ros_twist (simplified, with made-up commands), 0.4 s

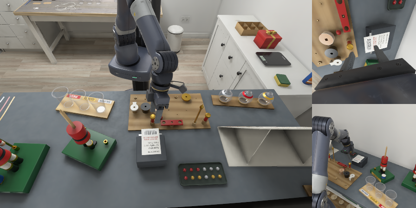R 506 305 149, 31 -4 -95, 84 49 25, 60. Base. Camera 839 378 667, -59 -13 -79, -25 97 3

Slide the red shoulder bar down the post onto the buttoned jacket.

twist: {linear: {x: -0.116, y: 0.185, z: -0.086}, angular: {x: 0.29, y: 0.07, z: -0.28}}
gripper: {position: 0.060}
cmd_vel: {linear: {x: 0.000, y: 0.000}, angular: {z: 0.000}}
